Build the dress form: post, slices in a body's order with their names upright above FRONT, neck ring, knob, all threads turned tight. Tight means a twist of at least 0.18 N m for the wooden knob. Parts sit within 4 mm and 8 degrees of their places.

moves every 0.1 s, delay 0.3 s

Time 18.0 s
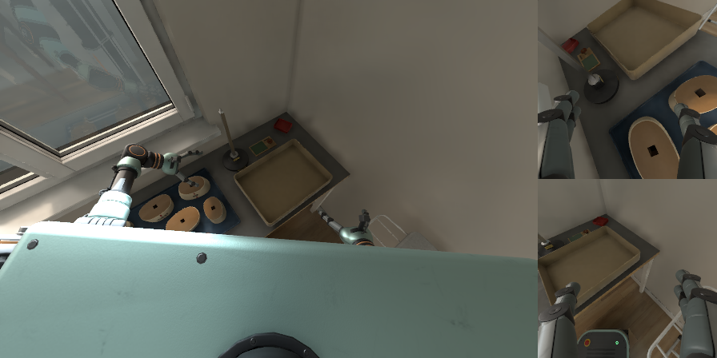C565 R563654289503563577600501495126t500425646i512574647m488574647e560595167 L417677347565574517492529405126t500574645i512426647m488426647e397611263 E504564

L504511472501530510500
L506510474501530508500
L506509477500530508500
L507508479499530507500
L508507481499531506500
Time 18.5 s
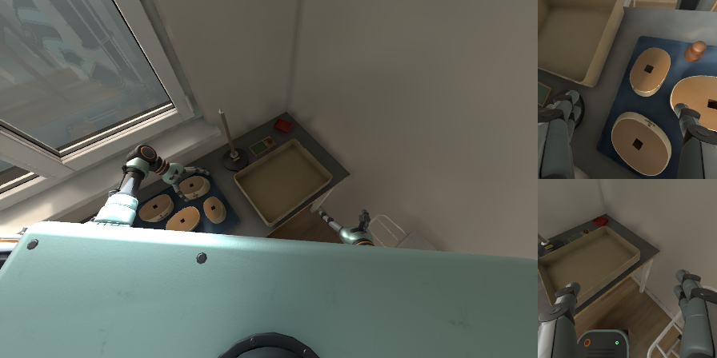C565 R563654289503563577600501495126t500425646i512574647m488574647e560595167 L417684330550586489438526426126t500574645i512426647m488426647e399613261 E504564

L508506483498531506500
L509505485497531506500
L509503487496530506500
L508503487495531506500
L505503488493530506500
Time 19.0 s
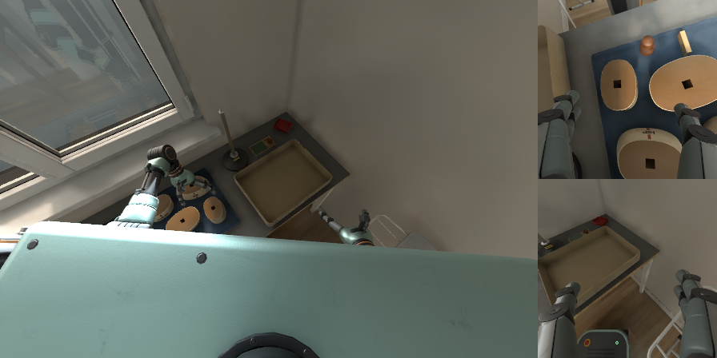C565 R563654289503563577600501495126t500425646i512574647m488574647e560595167 L420689319526590465406516471126t500574645i512426647m488426647e409618262 E504564

L503503489492530507500
L498503490491529508500
L493504489490529508500
L485505488489528509500
L479508487488527510500
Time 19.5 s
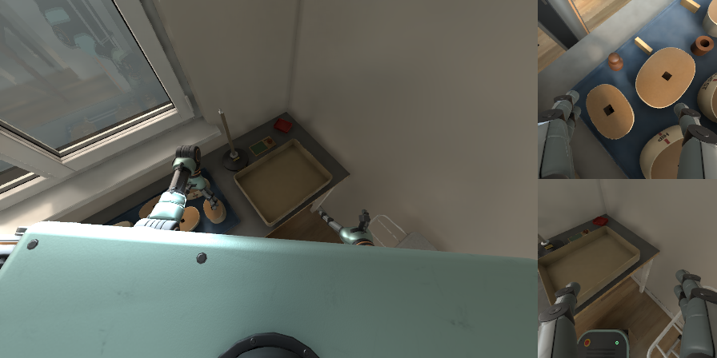C565 R563654289503563577600501495126t500425646i512574647m488574647e560595167 L422691312492586449403505525126t500574645i512426647m488426647e425621265 E504564

L475508487489523510500
L475508489490520509500
L480506491493514507500
L487504494496509505500
L493502497
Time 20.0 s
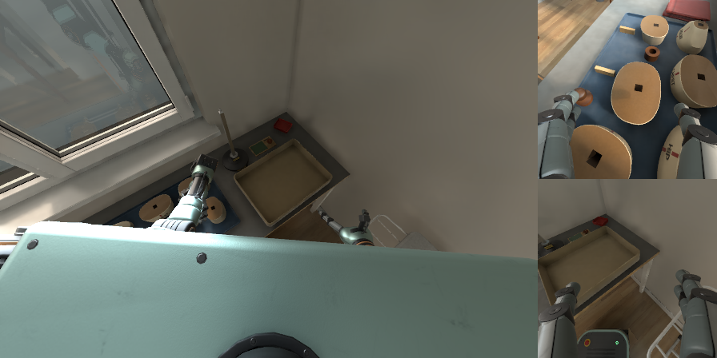C565 R563654289503563577600501495126t500425646i512574647m488574647e560595167 L411694306453570446424501566126t500574645i512426647m488426647e435623265 E504564

L497501498500502501500
hold
hold
L500499500500500500500
hold
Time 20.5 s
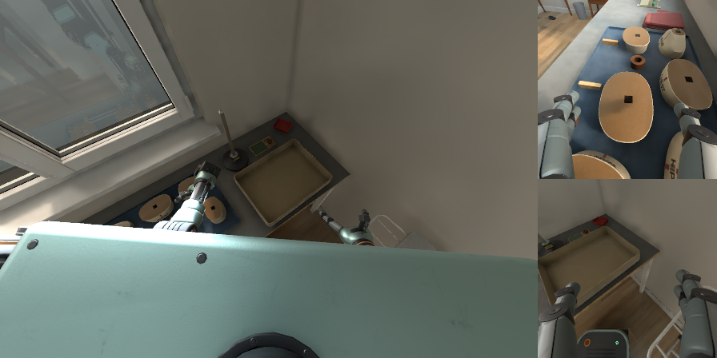C565 R563654289503563577600501495126t500425646i512574647m488574647e560595167 L406696304443564448433500574126t500574645i512426647m488426647e436623264 E504564

L500500499
L498504497
L496510495
L492518493
L490524491
L489525490
L490523491
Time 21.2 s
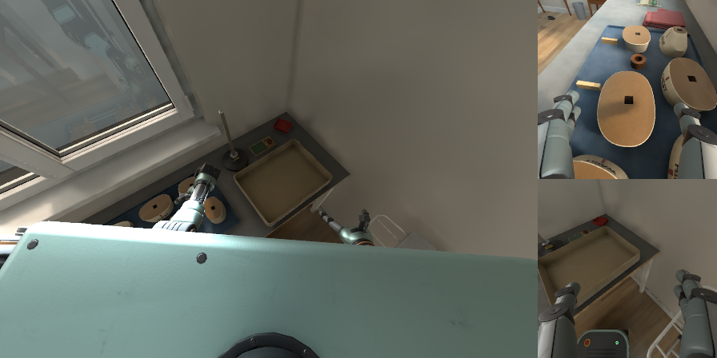C565 R563654289503563577600501495126t500425646i512574647m488574647e560595167 L404699303443564448433500574126t500574645i512426647m488426647e436623264 E504564

L492519492
L494515494
L496510496
L498506498
hold
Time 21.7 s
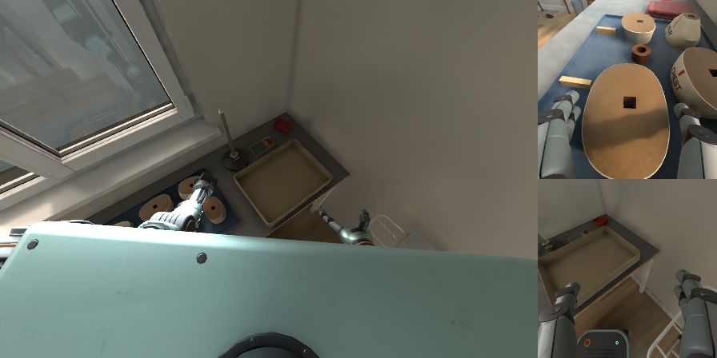C565 R563654289503563577600501495126t500425646i512574647m488574647e560595167 L399711299443564448433500574126t500574645i512426647m488426647e434621269 E504564

L500500499
hold
hold
hold
hold
L500500500
